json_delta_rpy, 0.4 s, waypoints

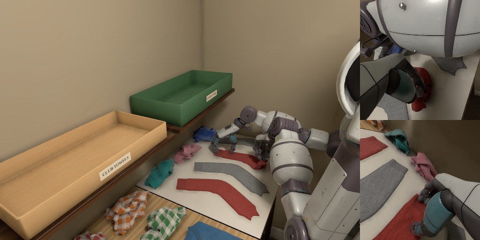R 601 -203 805, 3 2 -100, 88 47 3, 60, tips 21 18 153, 30 98 155, 6 98 154. L 373 -196 846, 0 0 -100, -86 50 0, 0, tips 20 -57 151, 31 -65 153, 5 -68 154. Base. Camera 81 824 1518, 57 -71 -41, -79 -61 -5

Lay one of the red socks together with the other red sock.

{"right": {"position": {"x": 0.1, "y": -0.1, "z": -4.6}, "rotation": {"roll": 0.3, "pitch": -0.4, "yaw": 0.0}, "thumb": {"thumb_x": 0.1, "thumb_y": -0.3, "thumb_z": 0.0}, "index": {"index_x": 0.0, "index_y": 0.2, "index_z": 0.0}, "middle": {"middle_x": 0.1, "middle_y": 0.1, "middle_z": 0.0}}, "left": {"position": {"x": 0.7, "y": -0.7, "z": 0.9}, "rotation": {"roll": -0.1, "pitch": -0.1, "yaw": 0.0}, "thumb": {"thumb_x": 5.8, "thumb_y": -24.6, "thumb_z": -12.3}, "index": {"index_x": -2.3, "index_y": 17.9, "index_z": -8.5}, "middle": {"middle_x": 1.0, "middle_y": 9.7, "middle_z": -4.8}}}
